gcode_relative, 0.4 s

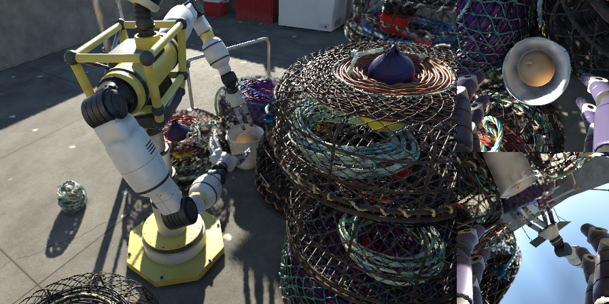R 289 409 469, 4 100 -4, -88 6 47, 202, tips 29 -117 235, 29 116 234, -29 116 235, -29 -116 235. L 284 843 429, 14 26 -96, 51 -84 -15, 202, tips 29 117 234, 29 -117 234, -29 -117 235, -29 117 235. Camera 684 -1370 1676, -18 80 -57, 98 18 -7

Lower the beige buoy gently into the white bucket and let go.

M2
